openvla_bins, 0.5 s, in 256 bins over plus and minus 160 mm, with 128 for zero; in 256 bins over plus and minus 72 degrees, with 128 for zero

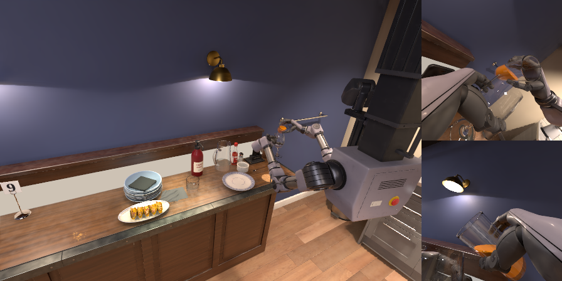R 539 -97 1605, -89 31 34, -26 -95 20, 53, tips 15 12 124, 23 79 125, 5 81 125, -14 81 122, -35 78 109. L 498 6 1563, 97 15 22, 14 41 -90, 73, tips 16 -6 125, 25 -94 126, 5 -95 125, -15 -91 121, -37 -91 108. Base. Camera 864, 5 -91 -41

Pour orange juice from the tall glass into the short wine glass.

127 128 128 130 128 128 102 128 128 128 128 128 128 128 128 128 128 128 128 128 127 128 128 128 128 128 128 128 156 128 128 128 128 128 128 128 128 128 128 128 128 128 128 128 128 128 128
